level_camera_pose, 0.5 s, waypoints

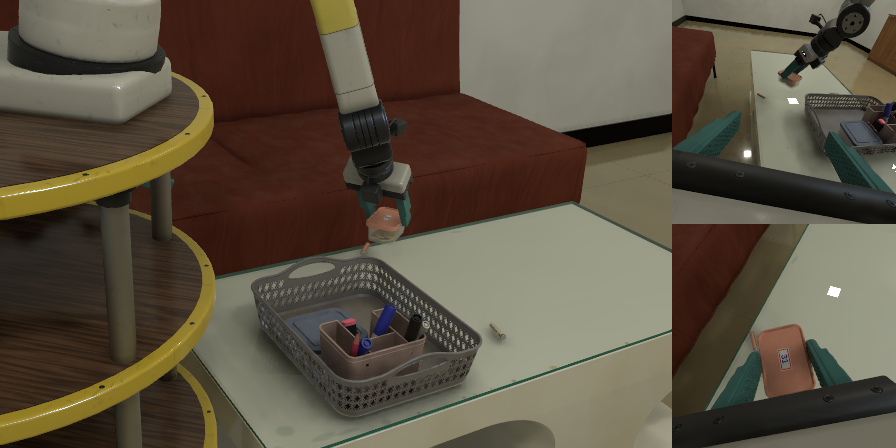R 126 615 1437, 24 82 53, 91 0 -40, 59. L -272 513 1347, 89 40 23, 23 5 -97, 110. Camera 741, 2 41 91, 100 -5 0
R532654609524582553591500460059 L432628587589540523523505403110

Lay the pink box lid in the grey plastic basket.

R493652600505582557600500490044 L455650591594532507507501400110
